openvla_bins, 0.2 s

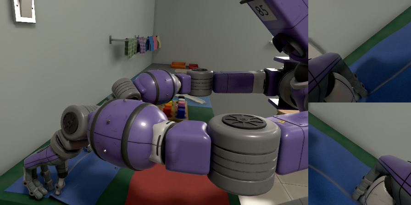R -202 148 738, -7 95 30, -98 -13 17, 24, tips 15 12 125, 21 50 125, 4 53 126, -13 50 122. L -249 204 543, -8 95 30, 97 14 -21, 11, tips 15 -27 125, 21 -51 126, 4 -54 126, -13 -53 122. Base. Camera 385, 6 -95 -29

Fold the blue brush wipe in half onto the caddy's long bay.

127 128 128 127 127 130 16 128 128 128 128 127 128 128 125 127 128 127 128 126 128 128 129 128 129 12 128 128 128 128 129 127 128 130 127 128 131 128 128 128 128
